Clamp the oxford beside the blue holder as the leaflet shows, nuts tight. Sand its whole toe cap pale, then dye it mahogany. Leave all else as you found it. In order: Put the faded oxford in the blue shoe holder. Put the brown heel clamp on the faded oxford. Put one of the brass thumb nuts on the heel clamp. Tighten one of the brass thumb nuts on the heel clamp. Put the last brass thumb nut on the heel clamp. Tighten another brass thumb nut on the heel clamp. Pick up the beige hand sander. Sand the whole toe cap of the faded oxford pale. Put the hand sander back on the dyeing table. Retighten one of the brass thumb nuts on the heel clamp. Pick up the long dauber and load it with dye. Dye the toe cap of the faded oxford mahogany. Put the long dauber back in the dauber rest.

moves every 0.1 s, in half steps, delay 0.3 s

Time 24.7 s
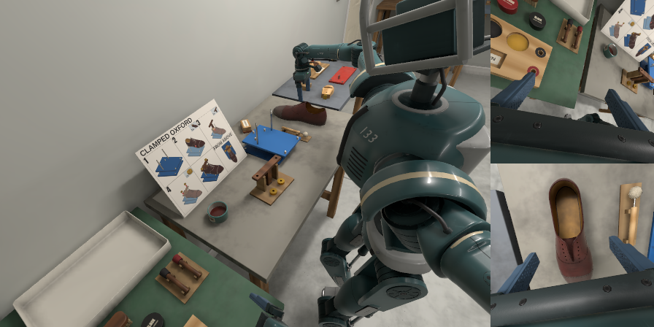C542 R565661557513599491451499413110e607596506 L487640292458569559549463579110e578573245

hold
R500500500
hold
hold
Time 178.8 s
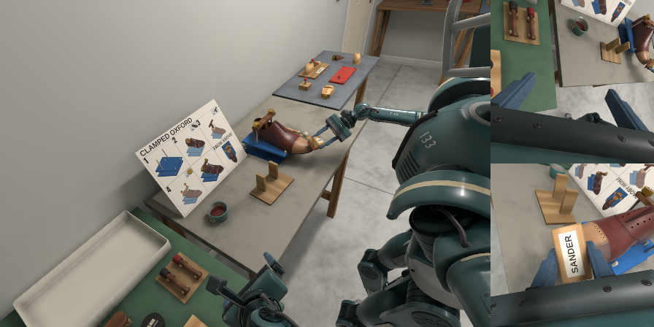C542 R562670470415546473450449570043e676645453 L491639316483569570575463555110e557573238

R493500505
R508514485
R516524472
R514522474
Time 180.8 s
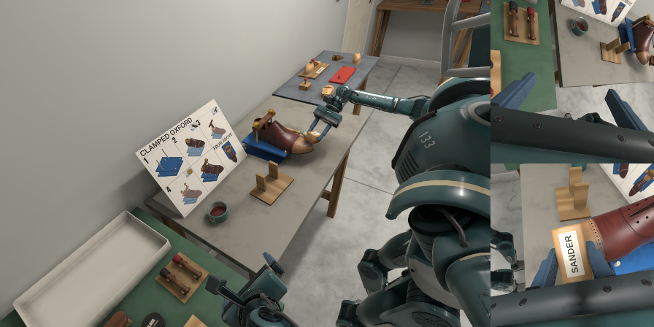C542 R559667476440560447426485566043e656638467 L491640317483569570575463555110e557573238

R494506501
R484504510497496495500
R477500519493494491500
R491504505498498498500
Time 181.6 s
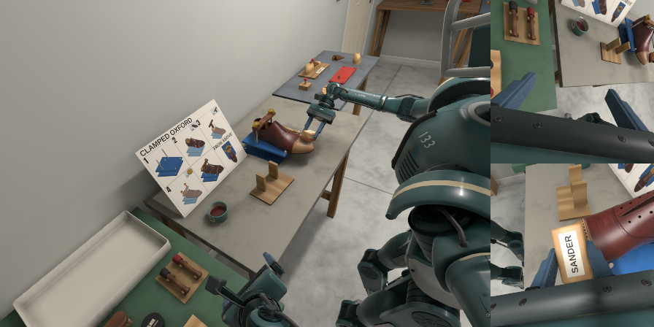C542 R556667479444560443424490564043e647637469 L491640317483569570575463555110e557573238

R483500518493494491500
R469496532492492487500
R470498528493492489500
R491504505499498496500
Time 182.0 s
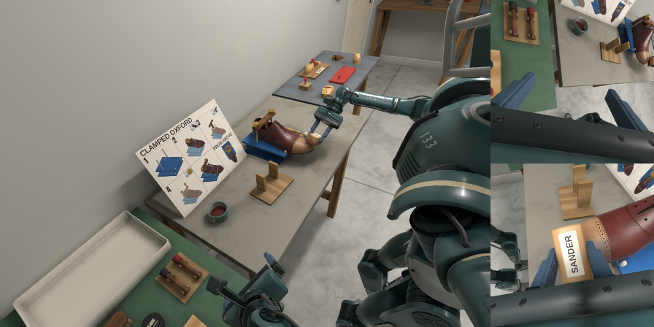C542 R560668475441560446426486566043e658638466 L492639316483569570575463555110e557573238

R517510480505506505500
R529514464509508511500
R525512463507506509500e560512478
R503506490502500500500
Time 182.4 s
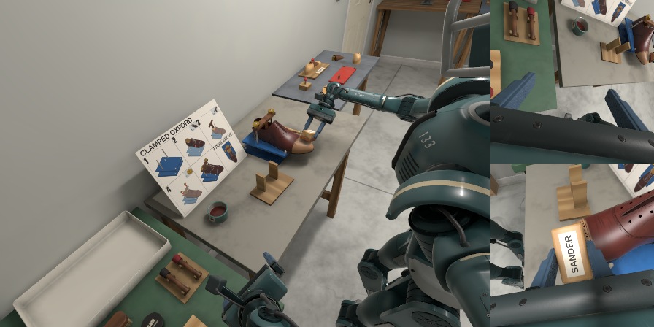C542 R556667479445561443424490564043e647637469 L491640317483569570575463555110e557573238

R481500518495494491500
R469496532490492486500
R470498528491492489500
R494504503498498498500
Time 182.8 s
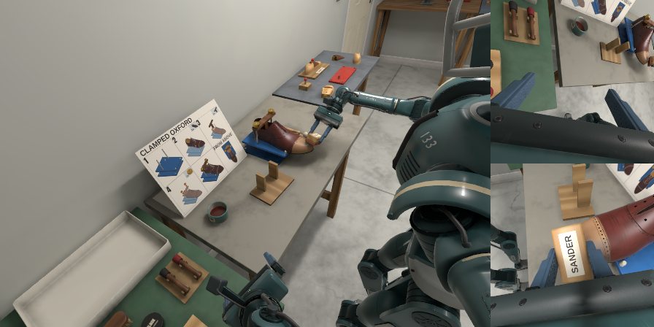C542 R559668476442560446425487565043e654639467 L491639316483569570575463555110e557573238

R517510480505506505500
R529514464509508509500
R525512465509506509500
R503506490500500502500
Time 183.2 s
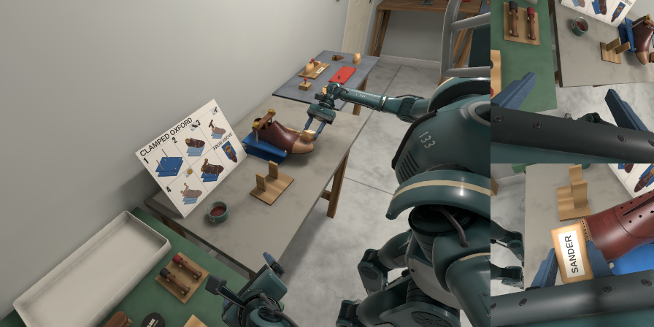C542 R556667479444560443424490564043e647638468 L491640317483569570575463555110e557573238

R481500518493494491500
R467496532492492487500
R470498528491492489500
R494504503498498498500
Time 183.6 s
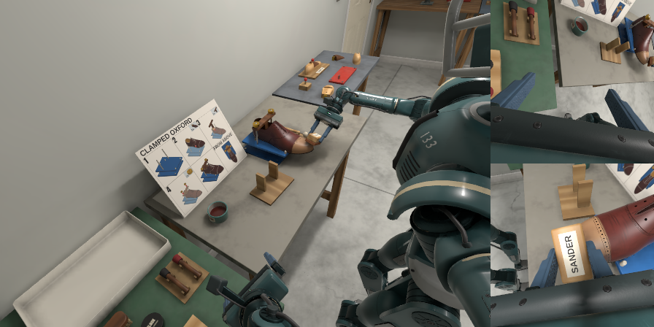C542 R560668475441560446426485566043e658639466 L492639316483569570575463555110e557573238

R517510480505506505500
R529514464509508509500
R525512465507506509500
R503506490500500500500
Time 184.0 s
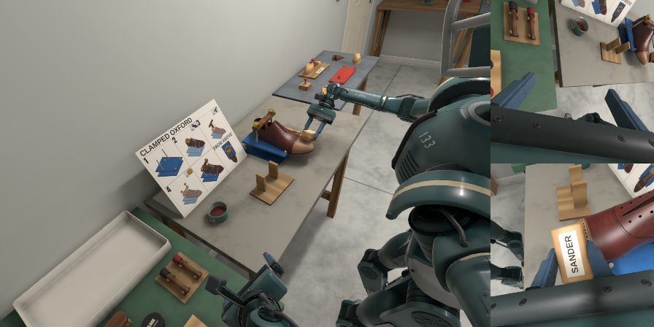C542 R557667478443561444425489565043e651638468 L491640317483569570575463555110e557573238

R481500518493494491500
R467496532492492487500
R470498528493492489500
R494504503498498498500
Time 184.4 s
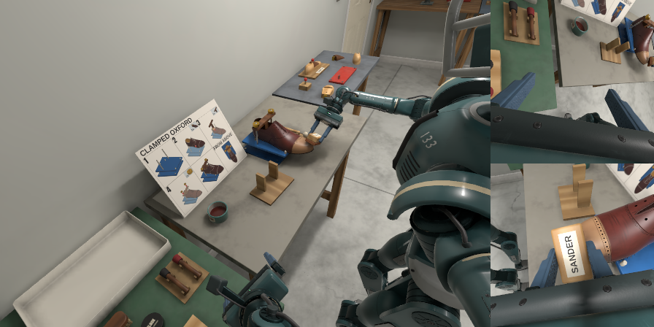C542 R560668475441560446426486566043e658638466 L492639316483569570575463555110e557573238

R515510482503504505500
R517510480505504505500
hold
hold
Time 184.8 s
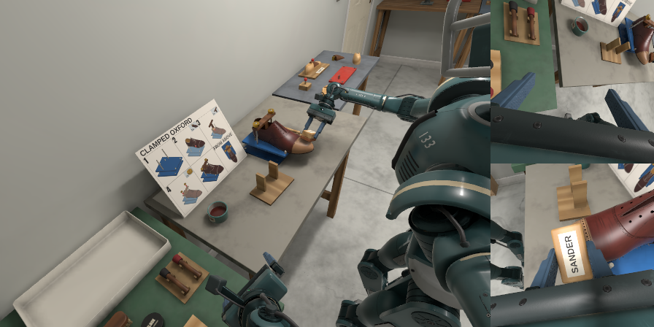C542 R556667479444560443424490564043e648637469 L491640317483569570575463555110e557573238

hold
R506490503503500496500
R511476508501502494500
R510474512489514490500
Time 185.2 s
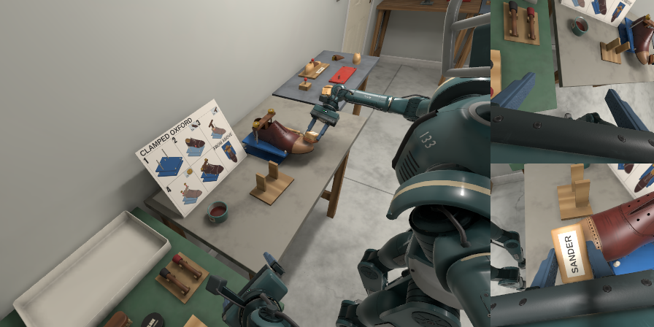C542 R558668477443560445425488565043e653638468 L491640317483569570575463555110e557573238

R506484513474530484500
R504490513464540481500
R506492515461548478500
R506496515457552476500
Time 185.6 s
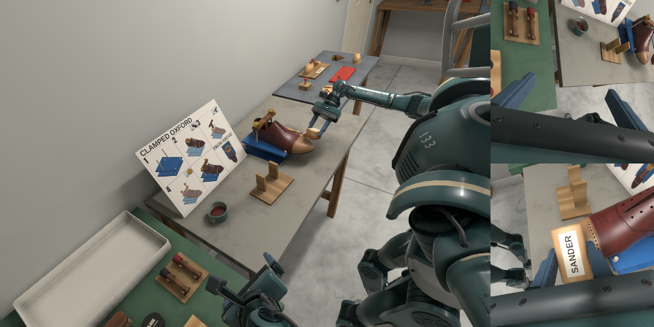C542 R560664479443561446429496570043e654636469 L491640316483569570575463555110e557573238

R506498515454556471500
R506500515452562469500
R506502515450564467500
R508504515446564464500
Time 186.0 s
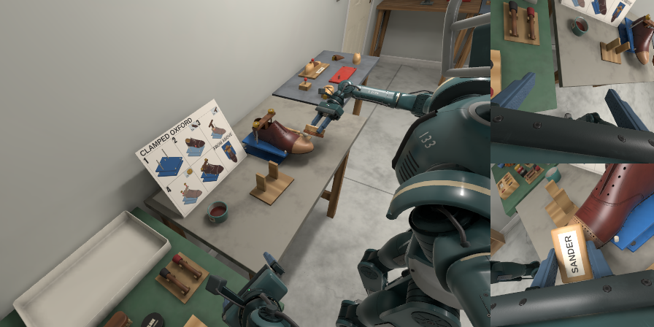C542 R561663482433556452467535588043e661634468 L491640317483569570575463555110e557573238

R508506513445564462500
R509510511443564458500e515478506
R509512509441564457500
R507514507441564457500
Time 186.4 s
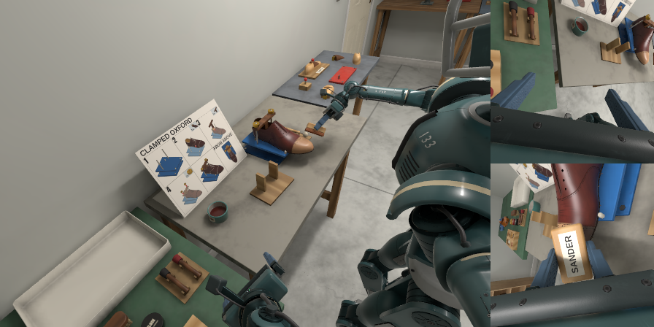C542 R562663485427558463515566574043e667630468 L491640317483569570575463555110e557573238

R507514505439562457500
R506516501439558457500
R506516501439554457500
R505514497441552459500
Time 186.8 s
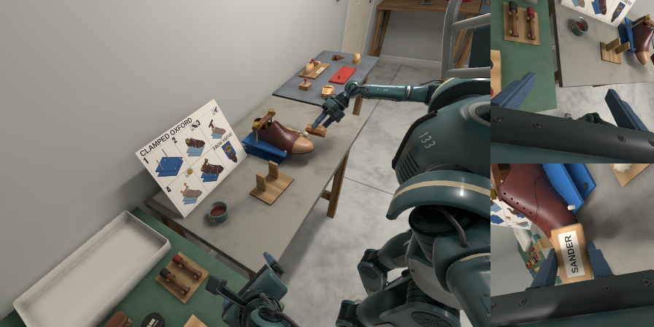C542 R564666487431567470562575523043e669625470 L491640317483569570575463555110e558573238

R503514494443550464500
R501514492446544468500
R499514492450540471500
R499512490455536475500
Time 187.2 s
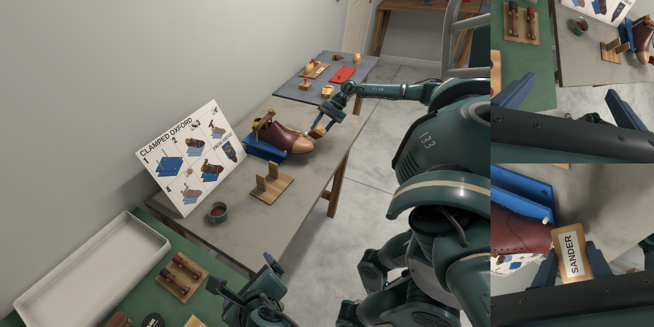C542 R565669487440572466580549465043e665624472 L491640317483569570575463555110e558573238

R497510490462530481500
R499506494477518489500
hold
R500500500
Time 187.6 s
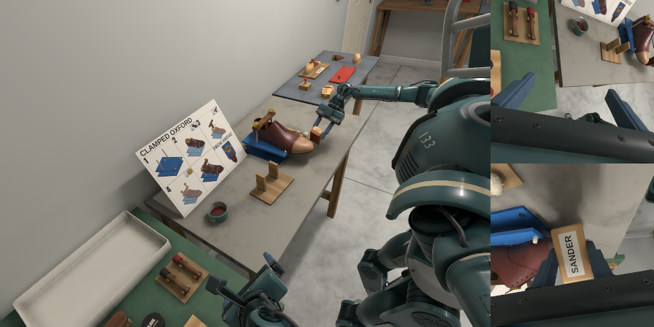C542 R565672485443570457570514431043e662626472 L491640317483569570575463555110e558573238

hold
R498500498
R489506490
R480510483498500500500
R482508483
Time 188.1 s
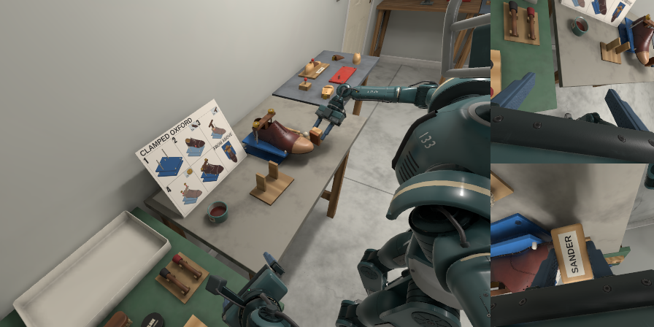C542 R565673484443569455567507426043e661627472 L491640317483569570575463555110e558573238

R487504494500498500500
R484502514499486496500
R477500523495478493500
R490500503498494500500
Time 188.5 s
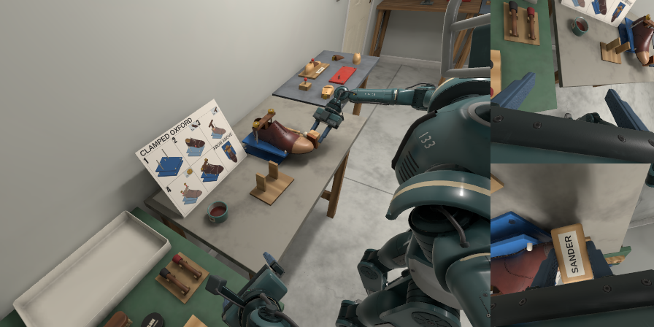C542 R562675482444569455567507426043e659628472 L491640317483569570575463555110e558573238

R512504471503520506500
R523506451507532509500
R519502452507528509500
R500500486500504502500
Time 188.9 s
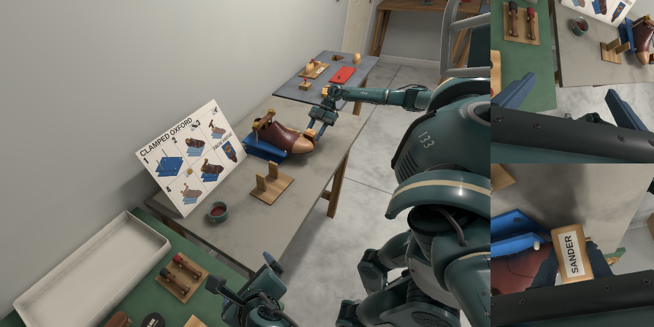C542 R561675483444569454568506427043e657629472 L491640317483569570575463555110e557573238

R483502522493478495500
R472500539491466491500
R471498532493468491500
R490500503498492498500
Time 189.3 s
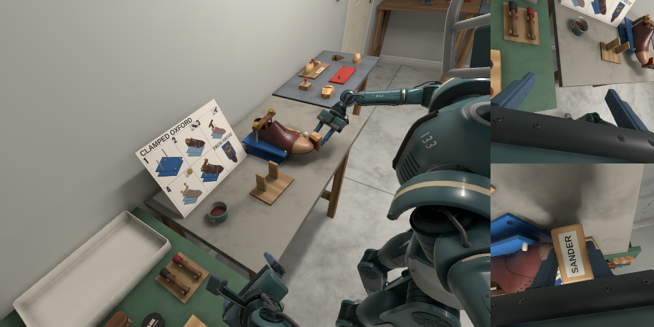C542 R563675479439569460562509422043e666626471 L492639316483569570575463555110e558573238

R512504471503518506500
R523506451507532511500
R519502452505528511500
R500500484500504502500
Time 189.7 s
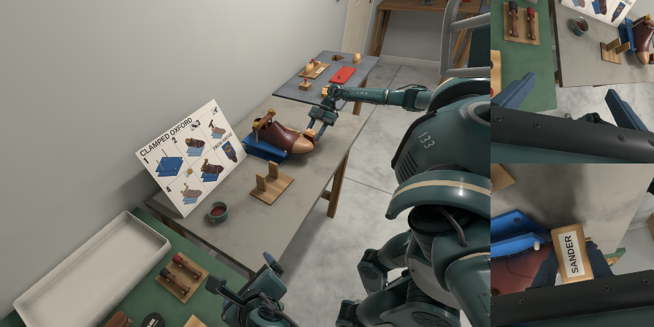C542 R561675483445570454568506427043e657629472 L491640317483569570575463555110e557573238

R483500522495478493500
R470500538491466491500
R471498532491468491500
R490500501498492498500
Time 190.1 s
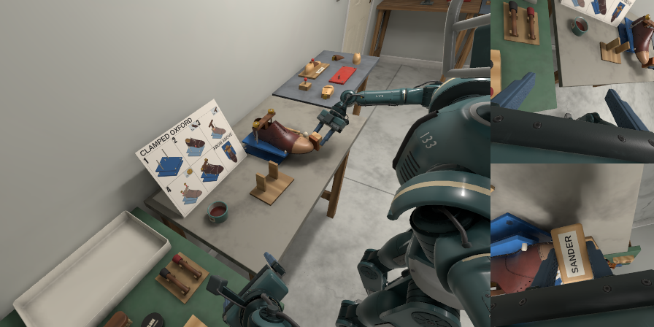C542 R562675480441569458564508424043e661628471 L492639316483569570575463555110e558573238

R510504471505520507500
R523506451507532511500e598490481
R519504452505528511500
R500500486500504502500
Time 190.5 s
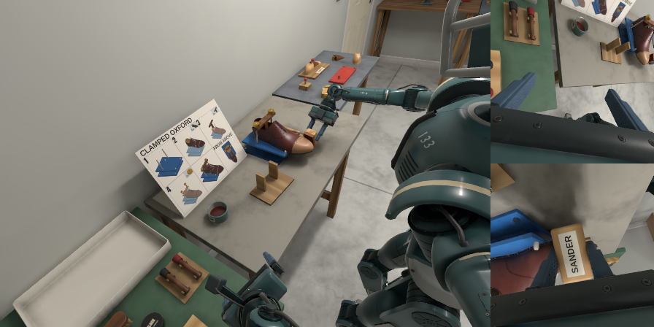C542 R560675484447570452570505429043e651629473 L491640317483569570575463555110e558573238

R483500522495478493500
R470498540491466491500
R471498534491468491500
R490500503498492498500
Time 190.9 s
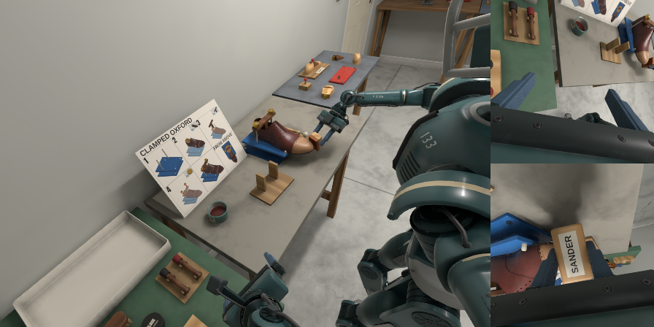C542 R562675480441569458564508424043e662629471 L492639316483569570575463555110e558573238

R512504471505518507500
R523506451507530511500
R519502452505528509500
R500500486500504502500
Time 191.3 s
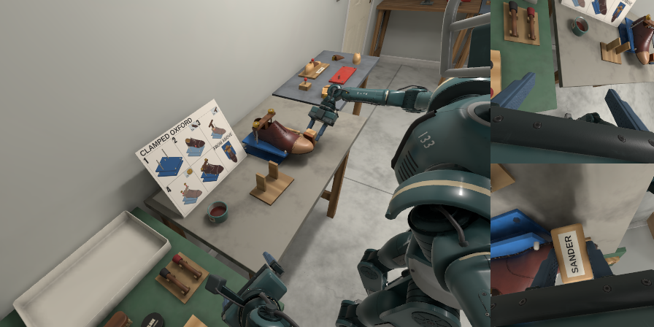C542 R560675484447570452570505429043e651630472 L491640317483569570575463555110e558573238

R483500522495478495500
R470500538491466491500
R471498532491470491500
R490500503498494498500
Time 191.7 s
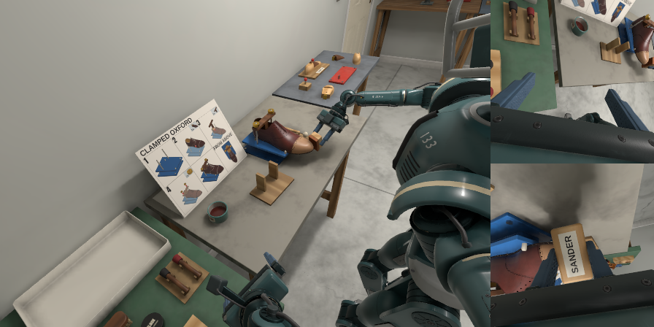C542 R563675479439569460562509422043e666627470 L492639316483569570575463555110e558573238

R510502473505516505500
R514504470503514506500
hold
R497502495498500500500
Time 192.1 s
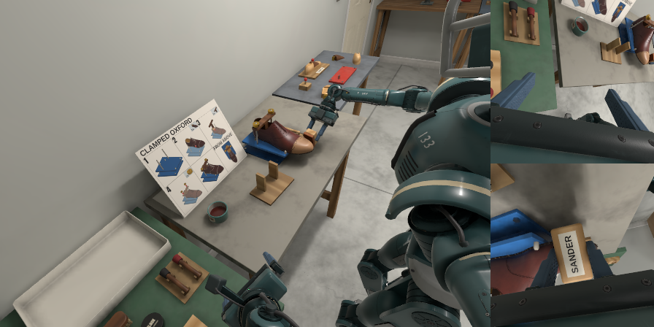C542 R560675484447570452570505429043e652630472 L491640317483569570575463555110e558573238

hold
R495502495
R497502495500500502500
R505498497501506504500
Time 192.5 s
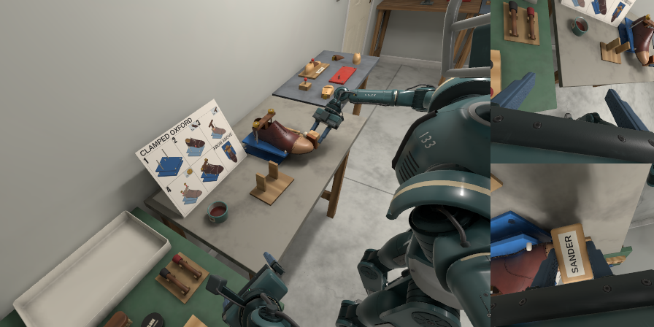C542 R562675481443569456566507426043e659629471 L491640317483569570575463555110e558573238

R511494495501514504500
R511494495503520505500
R507498491505524507500
R502502486507526509500
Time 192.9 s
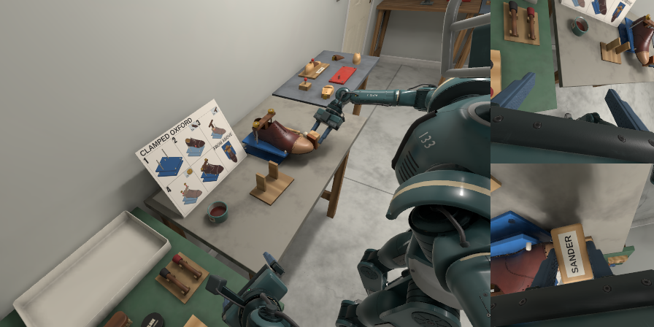C542 R562675481440568458564508423043e661629471 L491640317483569570575463555110e558573238

R500500486507528509500
R502498488505526509500
R501500490505522507500
R501502490505522507500
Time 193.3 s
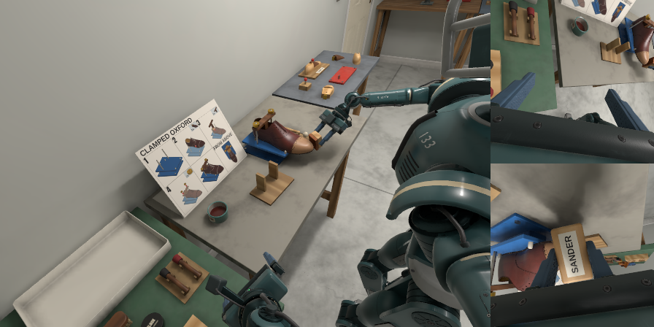C542 R563674478429566475545516412043e672623470 L491640317483569570575463555110e558573238

R501502492503520506500
R497500494501512504500
R492500499
R488498512
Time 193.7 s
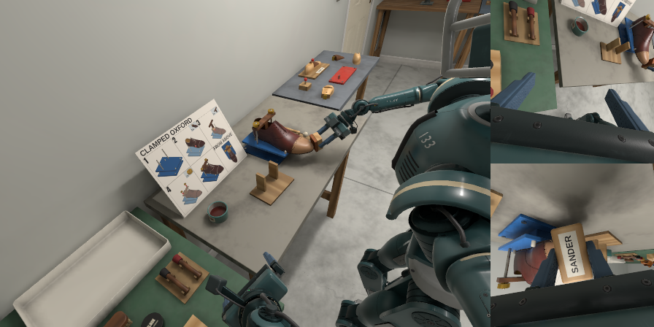C542 R564674476423563489531521407043e676619469 L491640317483569570575463555110e558573238

R487496522
R491498507
R499504480
R505510462
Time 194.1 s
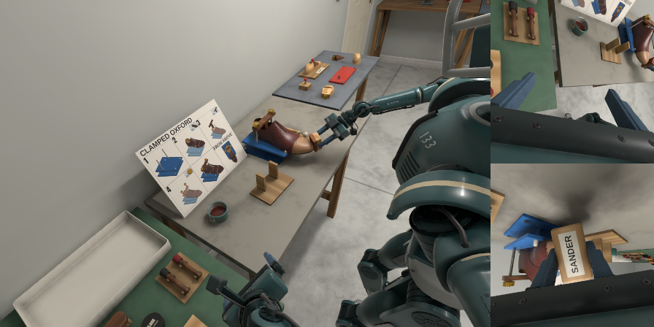C542 R562674477423563491528521406043e676619469 L491639317483569570575463555110e558573238

R505510462
R497504490
R488496516
R483492534
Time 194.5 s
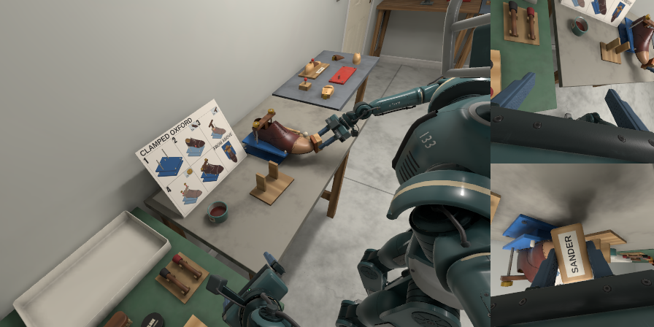C542 R564675473422562492527522406043e677618469 L491640317483569570575463555110e558573238

R483492532
R491498507
R499504480
R503510462
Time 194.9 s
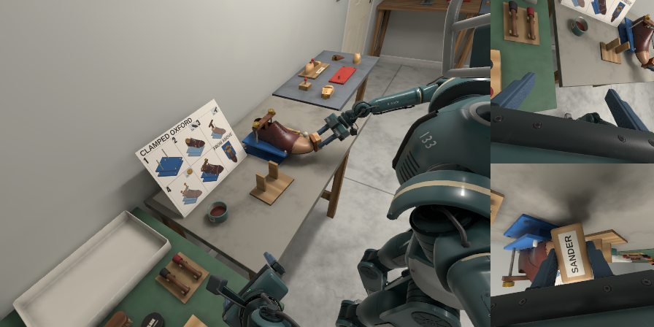C542 R562674477423563491528521406043e676619469 L491639317483569570575463555110e558573238

R503510464
R496504487
R488496514
R483492534
